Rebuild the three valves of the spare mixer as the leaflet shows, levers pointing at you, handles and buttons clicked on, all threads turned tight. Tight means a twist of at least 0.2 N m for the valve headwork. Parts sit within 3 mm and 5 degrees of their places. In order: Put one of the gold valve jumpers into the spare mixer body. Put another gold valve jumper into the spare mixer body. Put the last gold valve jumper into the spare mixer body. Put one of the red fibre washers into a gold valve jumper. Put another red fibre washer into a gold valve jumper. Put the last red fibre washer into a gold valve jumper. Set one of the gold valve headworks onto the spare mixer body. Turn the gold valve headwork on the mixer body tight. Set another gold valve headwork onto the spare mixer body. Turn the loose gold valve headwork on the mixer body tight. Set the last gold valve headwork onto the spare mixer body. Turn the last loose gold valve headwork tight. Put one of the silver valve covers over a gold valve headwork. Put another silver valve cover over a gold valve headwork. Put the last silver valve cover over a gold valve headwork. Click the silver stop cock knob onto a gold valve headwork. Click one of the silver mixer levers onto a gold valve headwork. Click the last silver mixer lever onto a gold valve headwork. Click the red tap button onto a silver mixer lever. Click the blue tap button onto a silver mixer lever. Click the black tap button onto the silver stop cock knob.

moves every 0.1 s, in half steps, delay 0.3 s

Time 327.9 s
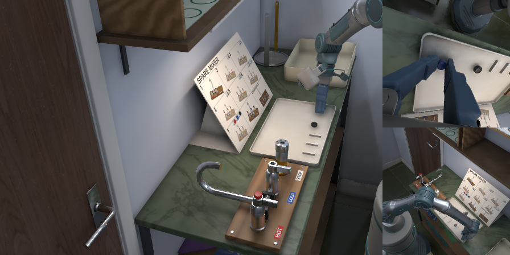C533 R606726611489597476460474412018e632608552

R498488495
R495478488
R482468469
R470464449
R455460424
R447458409
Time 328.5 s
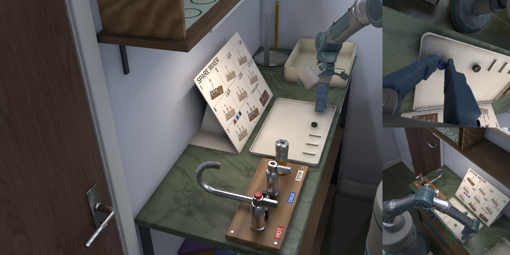C533 R606724611489597476460474412018e632607551

R443460400
R443462400
R441462399
R441462399
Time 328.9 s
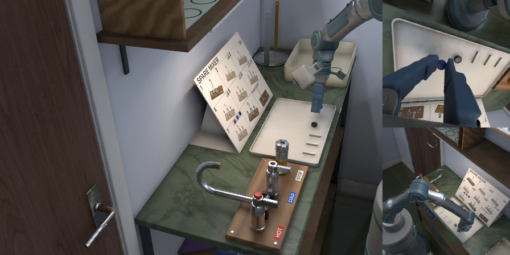C533 R598717597489597477460475412018e629598540

R441462399
R443462400
R443462400
R441462399
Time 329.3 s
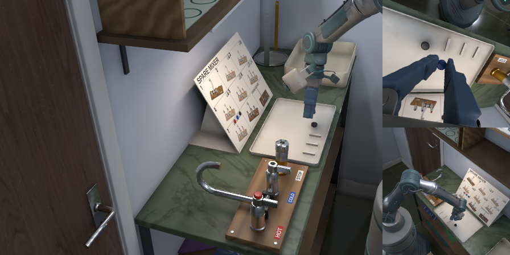C533 R586710578489597477460475412018e626589526

R440462401
R440462401
R443462400
R443462400
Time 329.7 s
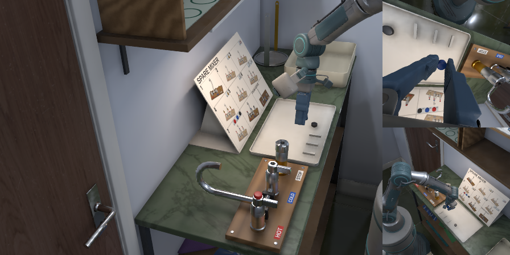C533 R575703558489597477460475412018e625582512

R443462400
R440462401
R440462401
R441462399
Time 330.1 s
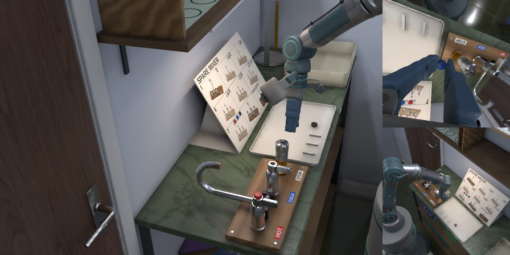C533 R563696538490597477460475412018e626579500

R443464400
R444470403
R451490415
R460510433
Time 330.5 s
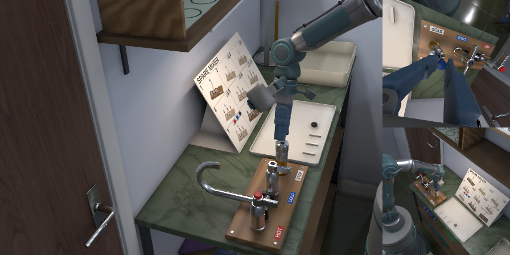C533 R551689518490597477460475412018e627577492

R477522462
R491522482
R502512496
R503504499500500500500
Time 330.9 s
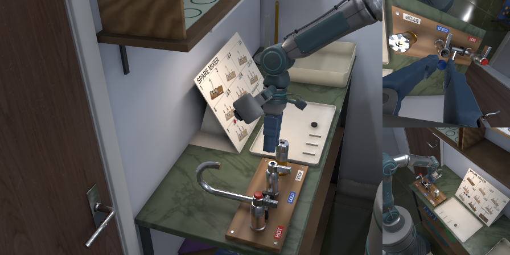C533 R541687501490597477460475412018e624577488

hold
hold
hold
hold
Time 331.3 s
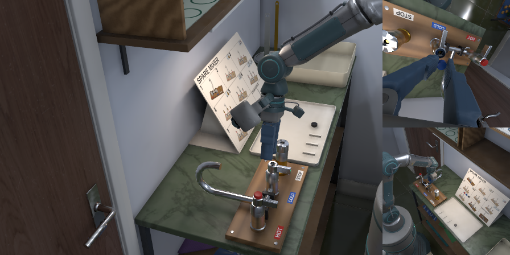C533 R540690499489597476460474412018e622578488

hold
R505496503
hold
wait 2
R503498499
